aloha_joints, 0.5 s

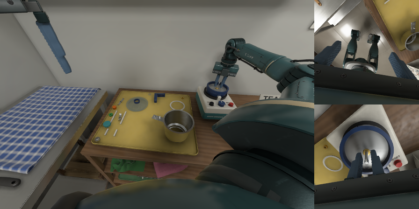R joints 67 86 -62 65 -93 93 -143, 362 -667 949, 0 0 -100, -86 -51 0, 20. L joints 141 18 -100 90 138 -97 71, 351 33 1225, 0 0 -100, 0 -100 0, 110. Torso joints 373. Base. Head -35 42. Camera 98 -48 1308, 61 -43 -67, -57 -82 0
[2.465, 0.322, -1.747, 1.578, 2.414, -1.698, 1.236, 1.00, 1.161, 1.499, -1.086, 1.129, -1.631, 1.622, -2.487, 0.18, 0.373, 0.000, 0.000, 0.000, -0.609, 0.733]

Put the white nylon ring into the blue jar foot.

[2.464, 0.321, -1.748, 1.577, 2.414, -1.698, 1.236, 1.00, 1.256, 1.475, -1.008, 1.134, -1.707, 1.778, -2.472, 0.48, 0.373, 0.000, 0.000, 0.000, -0.609, 0.733]
